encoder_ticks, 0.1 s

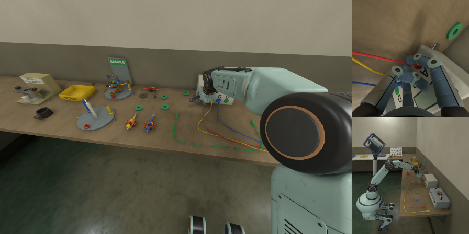R joints -15 22 76 -16 39 22, 681 144 853, 52 2 -85, 85 2 52, 18, tips 0 27 98, 9 -8 138, -9 -8 138. Torso joints 34. Base. Camera 99 222 1279, 70 11 -70, 15 -99 0
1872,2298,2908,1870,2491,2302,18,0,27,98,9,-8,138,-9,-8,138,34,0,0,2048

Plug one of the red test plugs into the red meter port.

1869,2279,2945,1858,2473,2316,0,0,27,99,2,0,138,-2,1,138,34,0,0,2048
